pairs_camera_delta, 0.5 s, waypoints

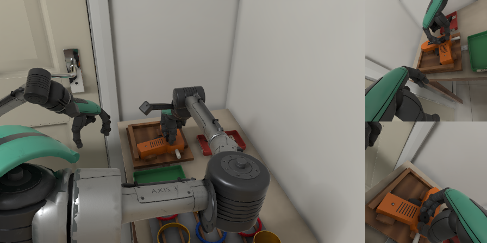R -36 47 966, -3 82 57, -29 -55 78, 16, tips 17 32 123, 24 64 124, 7 63 124, -10 41 63, -21 39 57. L -247 43 899, -3 81 58, -67 41 -62, 66, tips 15 -6 124, 24 -88 125, 7 -87 125, -10 -40 66, -21 -39 59. Base. Camera 659, 3 -81 -58

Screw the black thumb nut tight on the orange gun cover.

R: position x=-1 y=+0 z=+2 rotation rx=-0.5 ry=+11.5 rz=+8.4 grip=-15 thumb thumb_x=+0 thumb_y=+16 thumb_z=-5 index index_x=-2 index_y=-7 index_z=-1 middle middle_x=-2 middle_y=-7 middle_z=-2 ring ring_x=+0 ring_y=+0 ring_z=-6 little little_x=+0 little_y=+0 little_z=-5 | L: position x=+0 y=-1 z=+0 grip=+1 thumb thumb_x=+0 thumb_y=+0 thumb_z=+0 index index_x=+0 index_y=+0 index_z=+0 middle middle_x=+0 middle_y=-1 middle_z=+0 ring ring_x=+0 ring_y=+0 ring_z=-1 little little_x=+0 little_y=+0 little_z=+0 | base forward=+0 left=+0 turn_left=+0.0
